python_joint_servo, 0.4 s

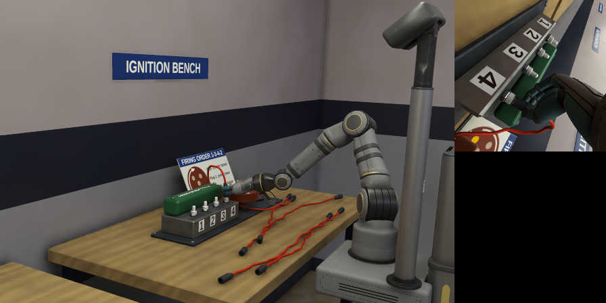R joints 58 31 50 119 -40 -32 -75, 600 -49 116, 89 -36 -28, 38 93 1, 11, tips 7 26 104, 18 49 105, 3 51 105. Torso joints 525. Base. Camera -278 1508 556, 49 -86 -16, -87 -50 3
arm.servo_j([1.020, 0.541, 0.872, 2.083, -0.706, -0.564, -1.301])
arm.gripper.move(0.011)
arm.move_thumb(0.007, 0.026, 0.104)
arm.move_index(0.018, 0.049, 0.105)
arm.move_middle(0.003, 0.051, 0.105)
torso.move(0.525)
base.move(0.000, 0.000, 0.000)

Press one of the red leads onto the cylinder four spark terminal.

arm.servo_j([1.002, 0.588, 0.842, 2.064, -0.719, -0.551, -1.319])
arm.gripper.move(0.000)
arm.move_thumb(0.016, 0.059, 0.088)
arm.move_index(0.016, 0.026, 0.094)
arm.move_middle(0.004, 0.039, 0.099)
torso.move(0.524)
